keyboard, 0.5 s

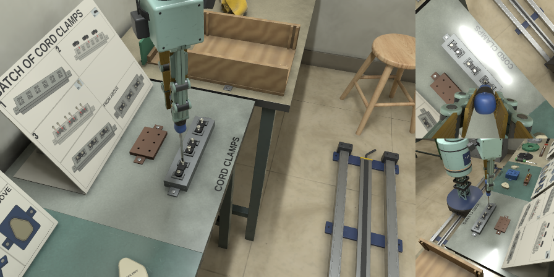R -63 510 598, 1 100 0, 39 0 -92, 32. Camera 726, 0 71 70, 100 0 0

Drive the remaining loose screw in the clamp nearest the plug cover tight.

> d1 w3 e45 x32
